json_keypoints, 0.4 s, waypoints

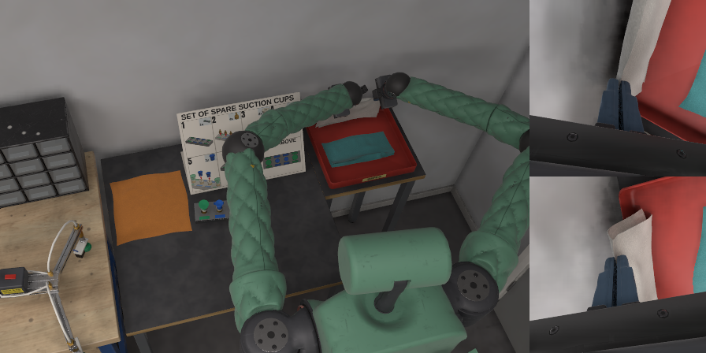R 971 -433 982, 53 0 -85, -85 0 -53, 2. L 972 -257 980, 53 0 -85, -85 1 -53, 2. Base. Camera -329 409 2602, 54 -18 -82, -26 -96 4
{"right": {"points": [907.6, -432.7, 1084.2, 980.6, -433.1, 988.3, 962.1, -433.0, 976.7]}, "left": {"points": [908.7, -256.5, 1082.0, 962.8, -256.6, 974.3, 981.3, -256.7, 985.8]}, "base": [0.0, 0.0, 0.000]}

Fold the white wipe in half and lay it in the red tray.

{"right": {"points": [908.6, -431.6, 1084.1, 980.8, -431.9, 987.7, 963.9, -431.9, 977.1]}, "left": {"points": [908.5, -256.2, 1082.0, 963.0, -256.3, 974.6, 980.7, -256.4, 985.6]}, "base": [0.2, 0.1, 0.000]}
